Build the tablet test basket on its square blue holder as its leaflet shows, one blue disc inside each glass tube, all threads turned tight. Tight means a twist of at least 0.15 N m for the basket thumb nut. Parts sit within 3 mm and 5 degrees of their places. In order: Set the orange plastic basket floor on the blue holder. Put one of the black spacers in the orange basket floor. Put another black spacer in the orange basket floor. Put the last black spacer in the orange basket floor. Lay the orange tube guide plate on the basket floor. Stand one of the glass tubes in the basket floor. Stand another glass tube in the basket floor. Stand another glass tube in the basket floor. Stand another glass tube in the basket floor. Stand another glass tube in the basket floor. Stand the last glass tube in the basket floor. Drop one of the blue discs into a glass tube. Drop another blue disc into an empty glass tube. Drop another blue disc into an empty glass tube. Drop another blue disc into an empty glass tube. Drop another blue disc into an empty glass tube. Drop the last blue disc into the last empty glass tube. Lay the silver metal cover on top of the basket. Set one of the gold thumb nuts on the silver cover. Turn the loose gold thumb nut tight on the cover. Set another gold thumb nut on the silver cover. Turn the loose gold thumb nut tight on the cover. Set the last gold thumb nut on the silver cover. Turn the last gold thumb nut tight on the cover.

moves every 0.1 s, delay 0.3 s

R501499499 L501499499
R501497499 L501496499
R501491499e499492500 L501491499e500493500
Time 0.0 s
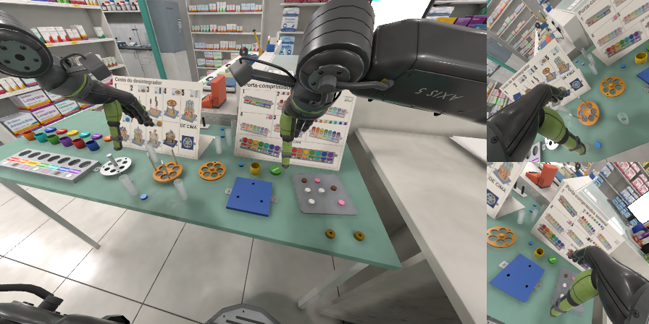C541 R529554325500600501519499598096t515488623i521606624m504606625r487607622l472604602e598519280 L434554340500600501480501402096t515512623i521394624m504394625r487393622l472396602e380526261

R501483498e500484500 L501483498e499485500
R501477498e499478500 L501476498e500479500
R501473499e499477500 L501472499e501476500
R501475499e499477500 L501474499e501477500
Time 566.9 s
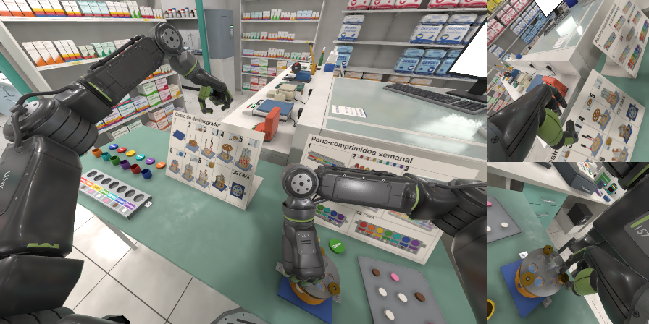C541 R537609279500600501507501400001t503536624i527558625m507545569r490542561l478541556e603561286 L482557378502600500413501452016t517475607i517431608m507456574r490459566l479461560e420537312

Rt511508497i495492497
Ri496491498
Rt508510498
Rt504498500i498502500
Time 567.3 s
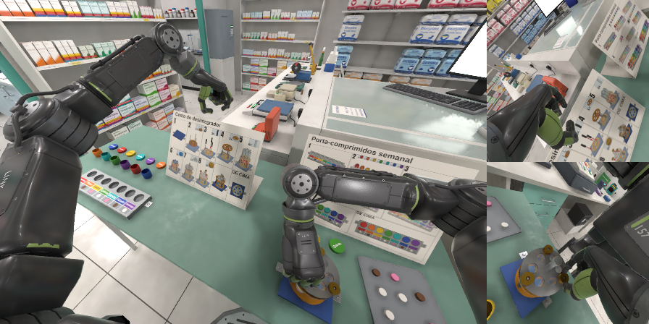C541 R537609279500600501507501400007t509532624i521562625m507545569r490542561l478541556e603561286 L482557378502600500413501452016t517475607i517431608m507456574r490459566l479461560e420537312

Rt503495500i499505500
Rt500496500
Rt494498500i505502500
Rt487502500i511498500
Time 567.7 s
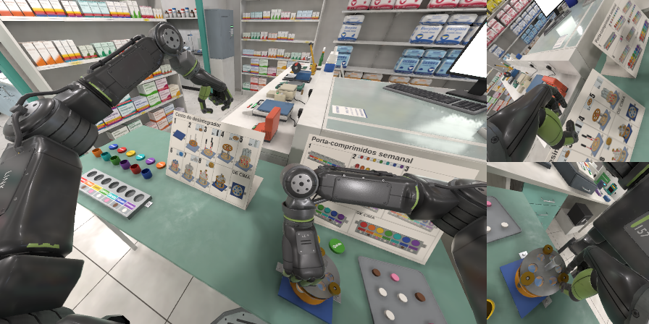C541 R537609279500600501507501400009t515530624i515564626m507545569r490542561l478541556e603561286 L482557378502600500413501452016t517475607i517431608m507456574r490459566l479461560e420537312

Rt485506500i514494500
Rt489508500i511493499
Rt497509500i503492499
Rt505510499i497491498
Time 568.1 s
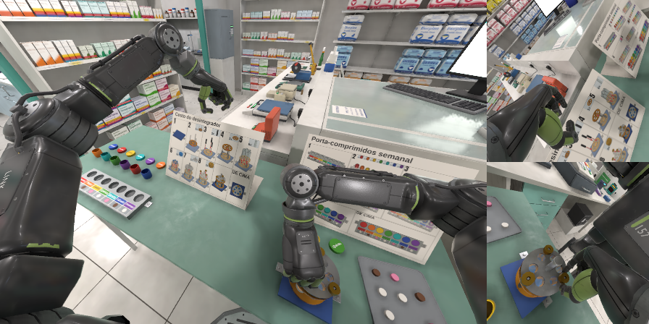C541 R537609279500600501507501400014t510527624i520567626m507545569r490542561l478541556e603561285 L482557378502600500413501452016t517475607i517431608m507456574r490459566l479461560e420537312

Rt508510499i494490498
Rt509506499i496493498
Rt509505499i496494498
Rt509504499i495494497
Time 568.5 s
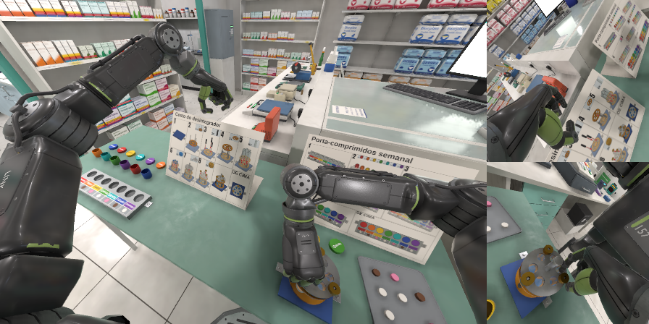C541 R537609279500600501507501400000t501536624i529558625m507545569r490542561l478541556e603561285 L482557378502600500413501452016t517475607i517431608m507456574r490459566l479461560e420537312

Rt510505498i494495497
Rt510506498i494494497
Rt511507498i494494497
Rt511508497i495493497
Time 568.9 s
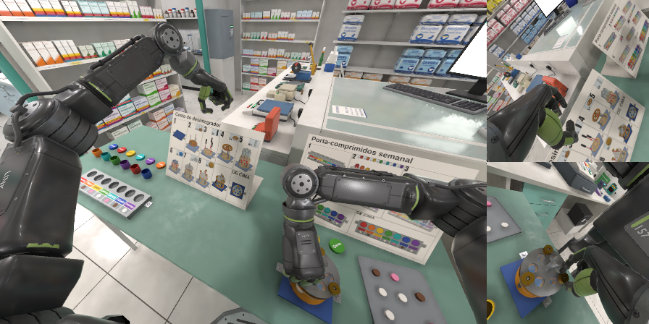C541 R537609279500600501507501400002t504535624i526559625m507545569r490542561l478541556e603561286 L482557378502600500413501452016t517475607i517431608m507456574r490459566l479461560e420537312

Rt510509497i495492497
Rt508510497
Rt504499500i498501500
Rt502496500i499504500
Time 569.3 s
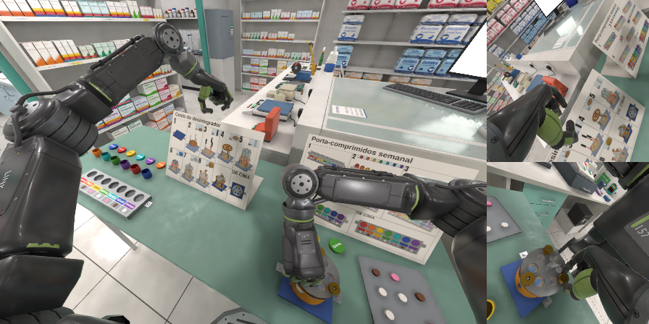C541 R537609279500600501507501400008t510532624i519563625m507545569r490542561l478541556e603561286 L482557378502600500413501452016t517475607i517431608m507456574r490459566l479461560e420537312

Rt501496500i499505500
Rt497497500i503503500
Rt490500500i509500500
Rt486504500i514495500
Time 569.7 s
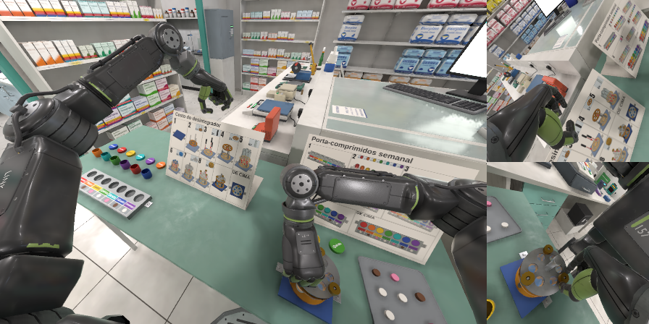C541 R537609279500600501507501400011t516529624i515565625m507545569r490542561l478541556e603561286 L482557378502600500413501452016t517475607i517431608m507456574r490459566l479461560e420537312

Rt486507500i513493500
Rt493508500i506492500
Rt502510499i499491499
Rt508511499i494490498
